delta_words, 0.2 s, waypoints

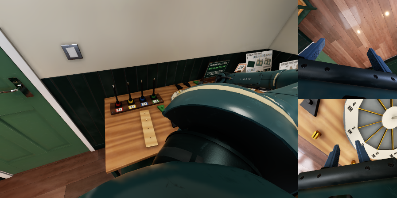R 343 452 467, -19 98 6, 29 -1 96, 40. L -473 286 -277, -1 100 0, -50 0 -86, 110. Base. Head -53 40. Camera 572, 0 64 77, 100 0 0

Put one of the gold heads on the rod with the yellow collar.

R right 97 down 38 near 29 tipnear 2 ccw 9 tipright 9 L right 0 cw 1 B500500500
